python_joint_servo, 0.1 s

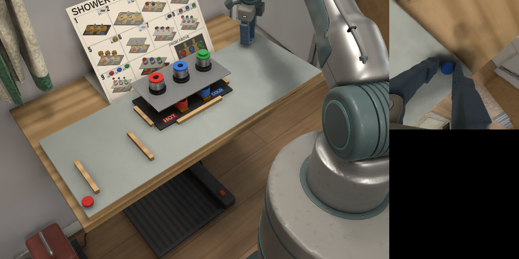R joints 26 63 65 -7 46 129, 681 -336 35, 7 -13 -99, 49 -86 14, 33. Torso joints 185. Camera -152 469 773, 57 -38 -73, -58 -81 -4
arm.servo_j([0.447, 1.094, 1.135, -0.121, 0.796, 2.255])
arm.gripper.move(0.033)
torso.move(0.185)

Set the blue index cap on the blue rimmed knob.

arm.servo_j([0.447, 1.094, 1.133, -0.120, 0.798, 2.254])
arm.gripper.move(0.016)
